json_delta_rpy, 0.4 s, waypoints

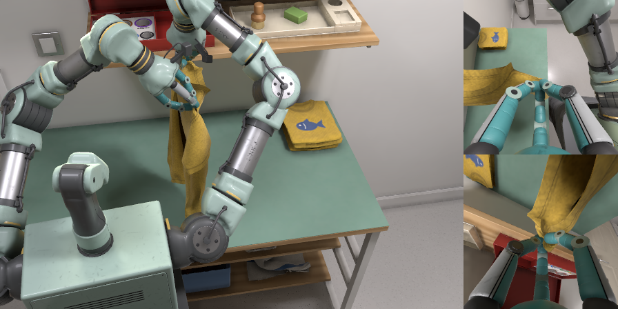R 496 -276 1300, 43 -4 -90, 13 99 2, 0, tips 0 -2 147, 12 8 142, -4 7 148. L 309 -255 1298, -6 -64 -77, -90 -30 32, 0, tips 0 4 148, 1 -6 147, -9 -7 147. Base. Camera -563 -117 1993, 69 -19 -70, -25 -97 1

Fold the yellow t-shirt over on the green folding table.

{"right": {"position": {"x": 1.9, "y": -0.2, "z": -28.9}, "rotation": {"roll": 2.7, "pitch": 0.1, "yaw": -5.7}, "grip": 0.20, "thumb": {"thumb_x": 0.0, "thumb_y": 27.0, "thumb_z": -19.2}, "index": {"index_x": -20.8, "index_y": -12.8, "index_z": -14.3}, "middle": {"middle_x": 31.2, "middle_y": -22.2, "middle_z": -29.9}}, "left": {"position": {"x": 0.6, "y": -1.6, "z": -28.6}, "rotation": {"roll": 0.6, "pitch": 0.1, "yaw": 0.1}, "grip": 0.27, "thumb": {"thumb_x": 0.0, "thumb_y": -28.0, "thumb_z": -20.3}, "index": {"index_x": -28.8, "index_y": 21.6, "index_z": -29.5}, "middle": {"middle_x": 31.7, "middle_y": 20.0, "middle_z": -26.9}}}
